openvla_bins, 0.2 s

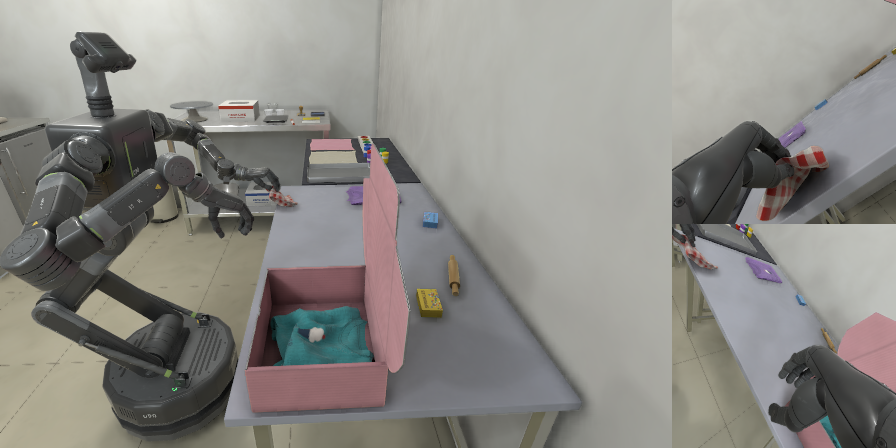R -277 17 942, 1 88 47, 84 -26 47, 39, tips 15 20 124, 21 73 125, 4 74 125, -12 74 121, -27 76 109. L -259 -148 1518, 65 68 34, -76 57 33, 0, tips 15 -41 125, 21 -54 126, 5 -52 127, -12 -47 121, -28 -49 110. Base. Camera 635, 0 -89 -46

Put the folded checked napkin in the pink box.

128 128 128 128 128 128 102 128 128 128 128 128 128 128 128 128 128 128 128 128 128 128 134 112 119 129 126 157 1 128 128 128 128 128 128 128 128 128 128 128 128 128 128 128 128 128 128
